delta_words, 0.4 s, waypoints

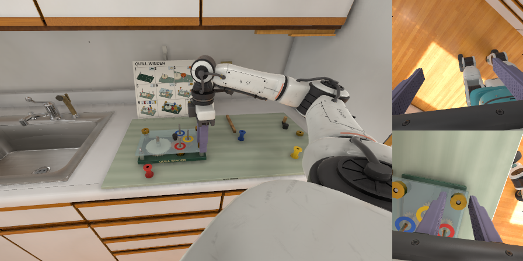R 20 369 442, 0 100 0, 15 0 -99, 42. L -314 204 -83, 0 100 0, 62 0 78, 128. Base. Head -51 35. Camera 448, 0 57 82, 100 0 0

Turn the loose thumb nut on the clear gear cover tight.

R near 1 ccw 35 L right 0 B500500500
